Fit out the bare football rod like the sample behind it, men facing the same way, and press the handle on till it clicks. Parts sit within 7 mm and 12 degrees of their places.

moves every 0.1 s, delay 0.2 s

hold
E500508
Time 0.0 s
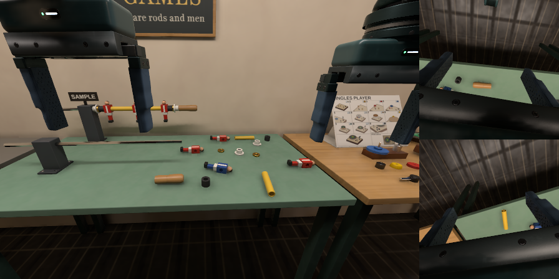C523 R557524306500600500400500507110e605490251 L466517299499600500400499508110e404486263 E504523

E500526
E500542
E500543
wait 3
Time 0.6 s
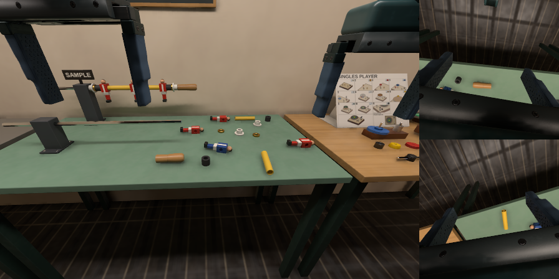C532 R557521307500600500400500508110e605486251 L466513300499600500400499508110e404482265 E504532

hold
hold
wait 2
R504504502499504502460e506507504 L495507506500496498500
R508509504498507504460e513514507 L490514513500492497500
R512514507497511506460 L485520521499488495500
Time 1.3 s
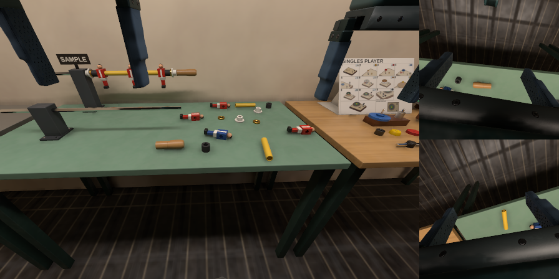C533 R558520307499600499401499510105e606486252 L465513302501600500400501506110e403482265 E504533

R514516509496514508460 L482524525499485494500e479522511
R515517510496515509464 L477525528500483494500e479525511
R516517511496515509500 L475524531500482495500e482521506
R517518512496515509500 L474521532500482495500e485517503
R518518513496515509500e514519502 L472520533499483495500e487516504
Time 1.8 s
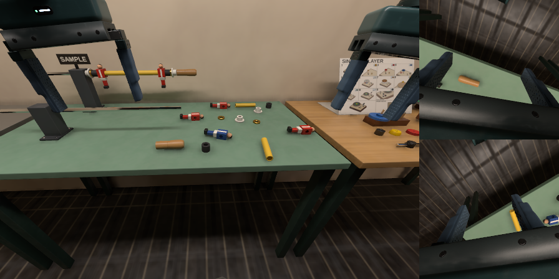C533 R565529312484599495407487535060e614495253 L455525315511599501403511478110e393493269 E504533

R518517515496515509500e515523504 L469518535499483496500e490515504
R519517516496515509500 L468517536499482497500e491517508
R520517516496515509500 L467515536499482497500e493518511
R521517516496515509500 L466514536498482496500
R521517517496515509500 L467512535497482497500
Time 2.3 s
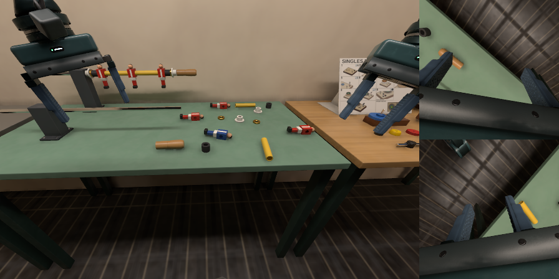C533 R576539320465594495424476560051e621505254 L439535335518598503417517447110e388502273 E504533

R522517517496515509500 L469510533497484498500
R522517517496514509500e508519503 L475508526498487498500
R522517517496515509500e507519504 L482505519498491499500
R523517517496515509500 L491502510499495500500
R523516516497515509500 L498501503
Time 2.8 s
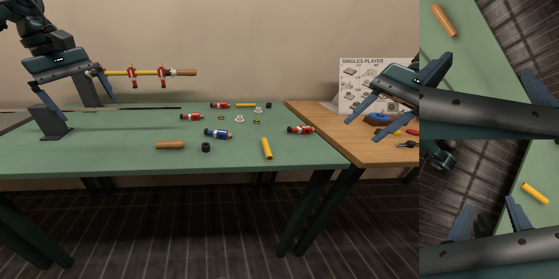C533 R588548329449586500449470581051e625515255 L424540351522597503435517426110e390505279 E504533

R522516515497515509500
R522515513496515509500
R521515512496515509500
R521514509497515509500e506516497
R520514506497515509500e507517494
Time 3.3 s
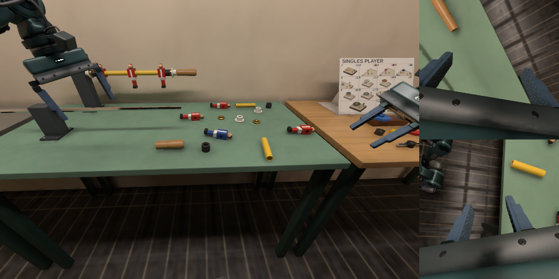C533 R600556336436576510479470593051e627522256 L424540351522598504436517425110e390505279 E504533

R519513504497515509500
R516512502497514509500
R515511500497514508500
R512509499498511507500
R508506498499508505500
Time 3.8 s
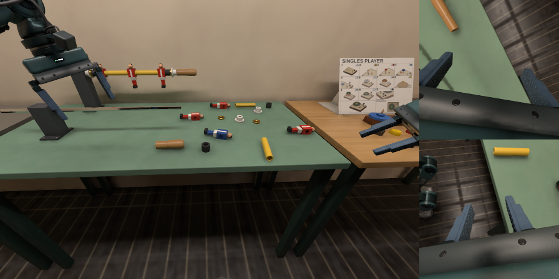C533 R610563338429566525510474596051e631529251 L424540351522598504436517425110e390505279 E504533

hold
hold
R500500500500500500500
hold
R500500500
B504502501
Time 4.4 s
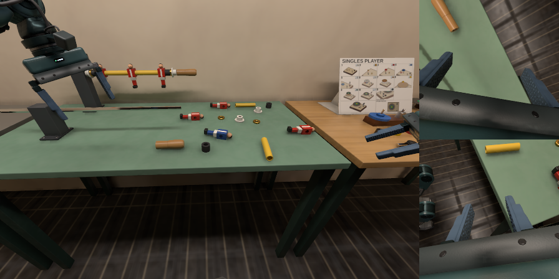C533 R612565338428563530519476595051e632531248 L424540351522598504436517425110e390505280 E504533

B512505502
B522509503
B530513504
B537517505
B545520507
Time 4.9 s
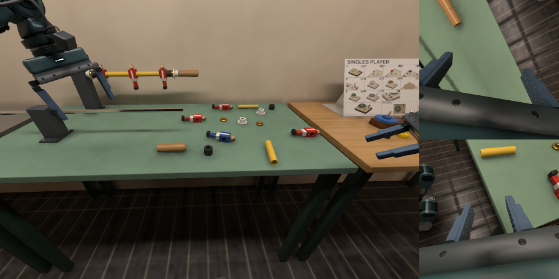C533 R612565338428563530519476595051e632531248 L424540351522598504436517425110e390505280 E504533

B551522508
B555524508
B559526509
B562527509
B563528509
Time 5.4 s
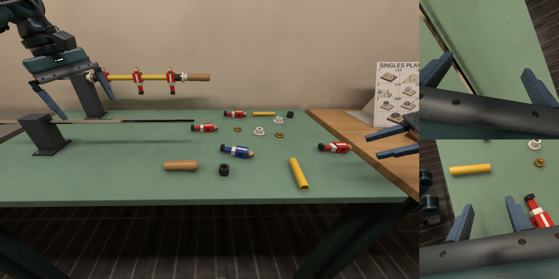C533 R612565338428563530518476595051e633531244 L424540351522598504436517425110e392505276 E504533

B562528509
B562528510
B560526509
B556524508
B551522508
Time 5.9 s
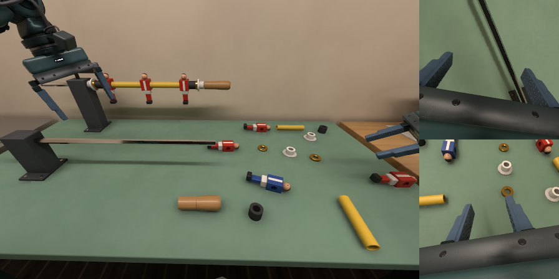C533 R612565338428563530518476595051e632531248 L424540351522598504436517425110e391505279 E504533

B545520507
B539518506
B531514505
B524510504
B515506502
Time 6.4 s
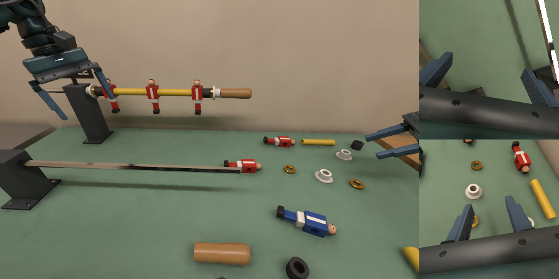C533 R612565338428563530518476595051e632531248 L424540351522598503436517425110e391505279 E504533

B506503500
hold
hold
hold
hold
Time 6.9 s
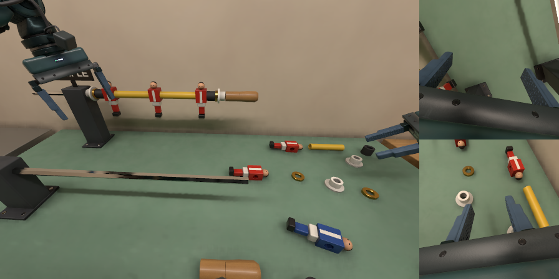C533 R612565338428563530518476595051e632531248 L424540351522598504436517425110e390505280 E504533

hold
R506505505499504502500
R512510511498508505500
R515513514497512508500
R517514514496514509500
R519514514496516510500
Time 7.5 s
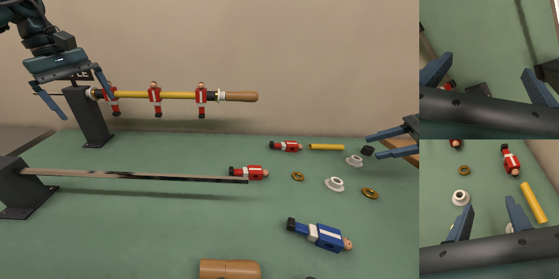C533 R616568341427559536530480593051e631533250 L424540351522598504436517425110e390505279 E504533

R520513513496516510500
R521513513496516510500
R521513513496515509500
R516514512496512507500
R510513510497509505500
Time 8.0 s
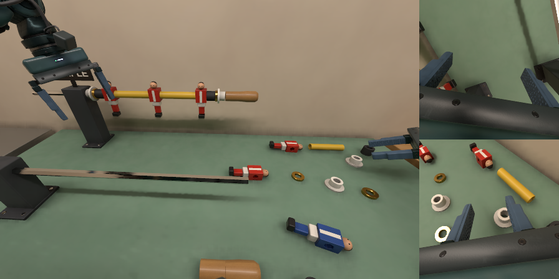C533 R626575348430550551556494583051e631537253 L424540351522598504436517425110e390505280 E504533

R504508505
R501503502
R500501500500500500500
hold
hold
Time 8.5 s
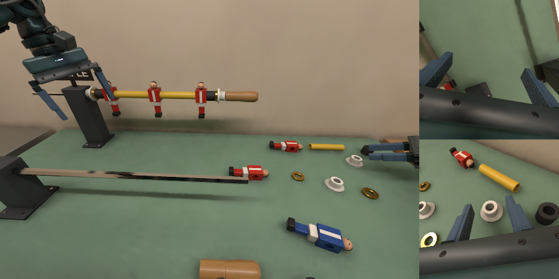C533 R629580351433547557564500576051e630539255 L424540351522598504436517425110e390505280 E504533

hold
R496505502
R492511504
R490515505
R491516505
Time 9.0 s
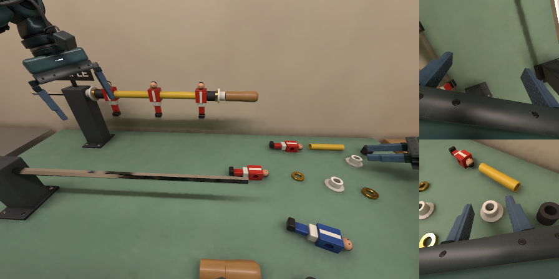C533 R627583352433547557564500577051e630540255 L424540351522598504436517425110e390505280 E504533

R492515505
R495512504
R497507502
R499502501
hold
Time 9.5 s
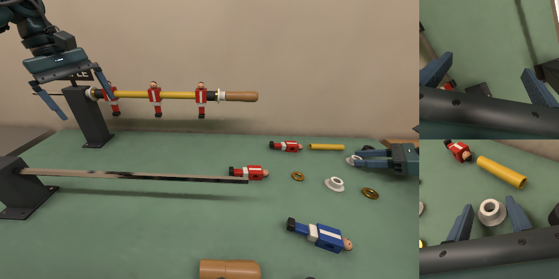C533 R624589354432547557564500577051e629542257 L424540351522598504436517425110e390505280 E504533

R500500500500500500466
hold
hold
hold
hold
hold
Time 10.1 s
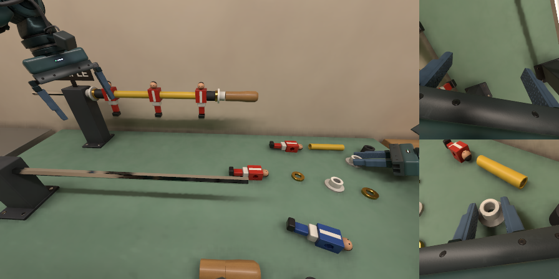C533 R624589354432547557564500577030e629542257 L424540351522598504436517425110e390505280 E504533

hold
hold
R502491498500500498500
R501483496498499495500e502486494
R493481494496496491500
R484484493494494486500
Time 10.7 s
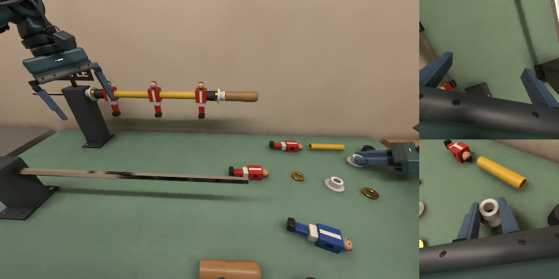C533 R624585353434550556564499577029e630539256 L424540351522598504436517425110e390505280 E504533

R476489491493494484500e503486488
R469493490493495483500e503489488
R463496489493495483500e502492491
R459497488493494483500e499489497
R457497486493494483500e498489501
